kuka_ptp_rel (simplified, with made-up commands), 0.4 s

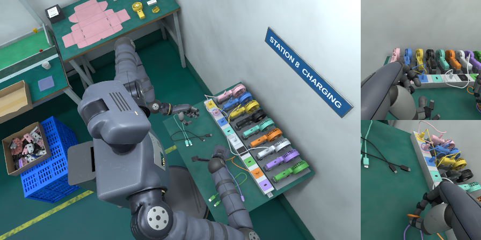R joints 57 26 -105 110 24 -47 48, 359 41 54, -1 -1 -100, 51 86 -1, 1, tips 20 29 126, 21 45 120, 6 45 63, -10 43 56, -22 42 51. L joints 1 83 -79 134 -67 -53 170, 296 237 139, 39 -60 -70, -91 -39 -18, 11, tips 17 -28 107, 18 -66 108, 7 -44 74, -10 -40 66, -21 -39 59. Torso joints 814. Base. Camera 234 -307 1224, -1 47 -88, 96 -25 -14

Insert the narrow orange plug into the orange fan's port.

R: PTP_REL {A1 -4.67, A2 -0.47, A3 0.66, A4 -1.54, A5 -6.01, A6 -0.28, A7 2.72}
R: GRIP(0.0)
L: PTP_REL {A1 -0.04, A2 0.06, A3 -0.03, A4 -0.02, A5 -0.15, A6 -0.03, A7 0.15}
L: GRIP(10.7)
